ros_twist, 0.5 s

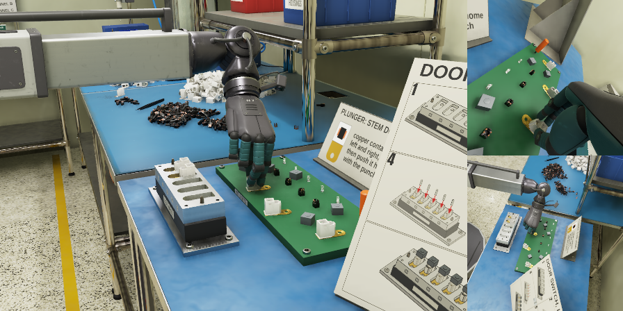R 720 -61 39, -14 0 -99, -5 -100 0, 12, tips 15 35 121, 23 62 123, 6 61 123, -8 31 78, -18 32 70. Base. Camera 420 -818 368, 31 89 -34, 94 -34 -4

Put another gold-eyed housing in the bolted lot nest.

twist: {linear: {x: -0.017, y: -0.003, z: 0.048}, angular: {x: -0.02, y: 0.00, z: 0.31}}
gripper: {position: 0.000}
thumb: {thumb_x: -0.001, thumb_y: 0.005, thumb_z: -0.001}
index: {index_x: 0.000, index_y: -0.004, index_z: -0.002}
middle: {middle_x: 0.000, middle_y: -0.007, middle_z: -0.002}
ring: {ring_x: 0.000, ring_y: -0.002, ring_z: -0.010}
little: {little_x: 0.003, little_y: -0.004, little_z: -0.015}
cmd_vel: {linear: {x: 0.000, y: 0.000}, angular: {z: 0.000}}
